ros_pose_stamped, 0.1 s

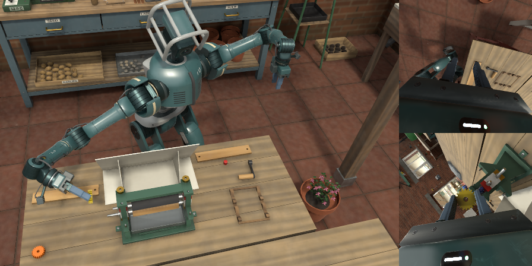R 299 -655 267, 81 44 -38, -49 15 -86, 42. L 376 330 315, 0 0 -100, 87 -49 0, 38. Base. Camera 1053 -898 1372, -47 50 -73, 69 72 5
right_pose: {position: {x: 0.2991, y: -0.6551, z: 0.2667}, orientation: {x: -0.625, y: 0.549, z: -0.192, w: 0.521}}
right_gripper: {position: 0.0419}
left_pose: {position: {x: 0.3765, y: 0.3296, z: 0.3146}, orientation: {x: -0.864, y: -0.503, z: 0.001, w: 0.002}}
left_gripper: {position: 0.0380}
base: {forward: 0.0000, left: 0.0000, turn_left: 0.000}

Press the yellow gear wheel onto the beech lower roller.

right_pose: {position: {x: 0.2985, y: -0.6562, z: 0.2032}, orientation: {x: -0.607, y: 0.550, z: -0.188, w: 0.542}}
right_gripper: {position: 0.0319}
left_pose: {position: {x: 0.3763, y: 0.3296, z: 0.3146}, orientation: {x: -0.864, y: -0.503, z: 0.001, w: 0.002}}
base: {forward: 0.0001, left: 0.0003, turn_left: 0.000}
